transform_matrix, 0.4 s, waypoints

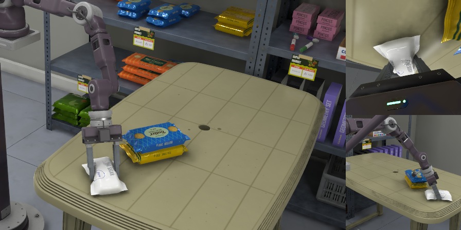R 663 -246 19, 33 -34 -88, 72 70 0, 63. Camera 1298 -1296 900, -34 81 -48, 90 43 10
matrix: -0.617 0.715 0.327 0.663 0.632 0.699 -0.335 -0.246 -0.468 0.000 -0.884 0.019; gripper: 0.063

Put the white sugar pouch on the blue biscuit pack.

matrix: -0.617 0.715 0.328 0.662 0.631 0.699 -0.336 -0.246 -0.469 0.000 -0.883 0.020; gripper: 0.052
